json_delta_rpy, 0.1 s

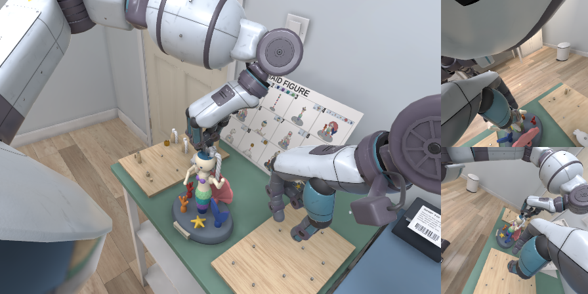R 518 -59 272, 0 -2 -100, 19 98 -2, 8, tips 21 38 153, 23 78 155, 9 54 92. L 571 212 236, 6 21 -98, 99 -17 2, 0, tips 23 -45 153, 25 -70 155, 9 -56 78. Camera 239 -167 609, 57 56 -60, 74 -67 8

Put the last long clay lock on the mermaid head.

{"left": {"thumb": {"thumb_x": -0.1, "thumb_y": 1.0, "thumb_z": 0.0}, "index": {"index_x": -0.1, "index_y": -1.1, "index_z": 0.0}}}
